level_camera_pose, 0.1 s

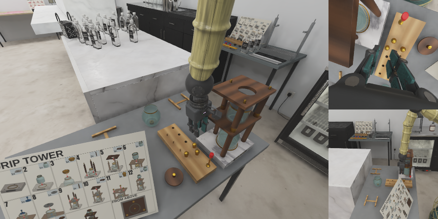R 138 464 438, 13 99 10, -82 17 -55, 28. Camera 1382, 0 64 77, 100 0 0
R535616360513599510418517445028

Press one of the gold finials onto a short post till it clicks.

R535617360513599510416516448028
